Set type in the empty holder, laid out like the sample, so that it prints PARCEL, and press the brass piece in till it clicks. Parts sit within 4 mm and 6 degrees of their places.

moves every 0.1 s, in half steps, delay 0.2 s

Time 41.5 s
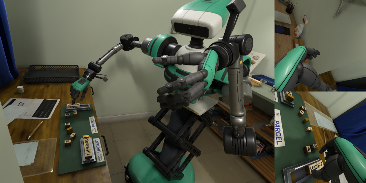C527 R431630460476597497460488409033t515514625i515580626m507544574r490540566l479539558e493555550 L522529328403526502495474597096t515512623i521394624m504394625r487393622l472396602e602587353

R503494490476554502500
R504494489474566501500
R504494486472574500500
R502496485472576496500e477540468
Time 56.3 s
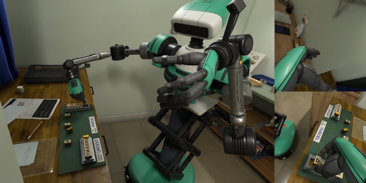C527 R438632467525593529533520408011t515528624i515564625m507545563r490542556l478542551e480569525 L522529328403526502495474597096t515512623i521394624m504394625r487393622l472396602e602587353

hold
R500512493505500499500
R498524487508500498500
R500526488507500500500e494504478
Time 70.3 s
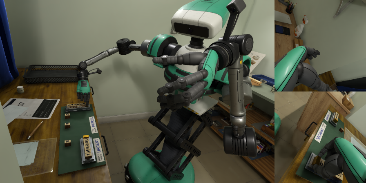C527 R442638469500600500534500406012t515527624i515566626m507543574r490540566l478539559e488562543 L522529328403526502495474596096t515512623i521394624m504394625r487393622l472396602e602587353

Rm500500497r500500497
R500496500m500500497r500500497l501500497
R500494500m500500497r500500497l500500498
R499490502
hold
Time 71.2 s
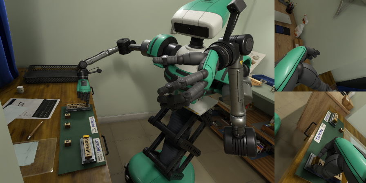C527 R442636469500600500534500406011t515528624i515565626m507544569r490540562l479540556e488561543 L522529328403526502495474596096t515512623i521394624m504394625r487393622l472396602e602587353

R499500502t500501500i500498500
R499498502t500499500i500501500r500499500
Rr500499500
R500498500t500498500i500501500
R500496500t500497500i500502500
Rt500496500i500503500
R504488500t500491500i500509500m500500502r500500502l500500501
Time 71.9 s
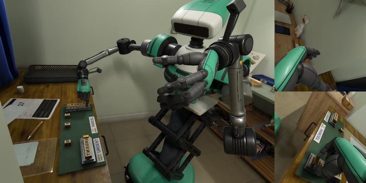C527 R441636469500600500534500406012t515528624i515566626m507543569r490540562l479540556e488561543 L522529328403526502495474596096t515512623i521394624m504394625r487393622l472396602e602587353

R506474501499500502500t500487500i500514500l500500502
R512454503498500508500t500483501i500517500m500500502r500500502l500499502
R522436506496500514500t500482500i500517499m500500503r500500502l500500502
R533424510495500520500t501482500i500517500r500500502
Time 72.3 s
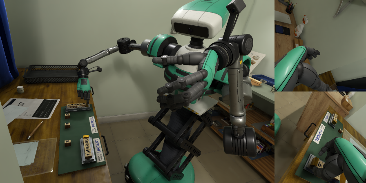C527 R442633469499600500534500406025t515519624i515575626m507543571r490540563l478540557e489560545 L522529328403526502495474596096t515512623i521394624m504394625r487393622l472396602e602587353

R541420512492500525500t501487500i500513500l501500501
R542424511492500525500t500492500
R536436509492498521500e553452536
R524458507495498513500e539474525
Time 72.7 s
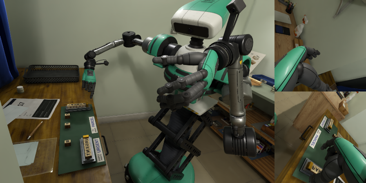C527 R448618471485599496534502406059t515497625i515597626m507543574r490540565l478539559e497548554 L522529328403526502495474597096t515512623i521394624m504394625r487393622l472396602e602587353

R510482503497500505500
R502496501499500502500
hold
hold
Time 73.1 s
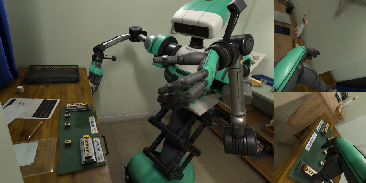C527 R453608472474596492534502406063t515494625i515599626m507543574r490540566l479539559e506541560 L522528328403526502495474596096t515512623i521394624m504394625r487393622l472396602e602587353

hold
hold
hold
hold
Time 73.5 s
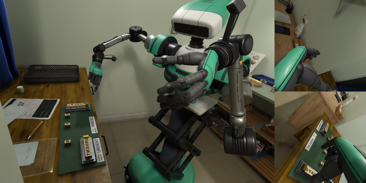C527 R453609472473596492534502406063t515494625i515599626m507543574r490540566l479539559e506541560 L522529328403526502495474596096t515512623i521394624m504394625r487393622l472396602e602587353

hold
hold
hold
hold
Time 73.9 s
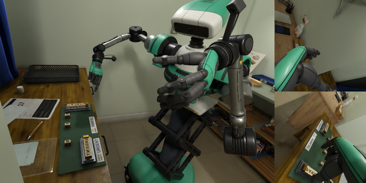C527 R453609472473596492534502406063t515494625i515599626m507543574r490540566l479539559e506541560 L522529328403526502495474597096t515512623i521394624m504394625r487393622l472396602e602587353

done
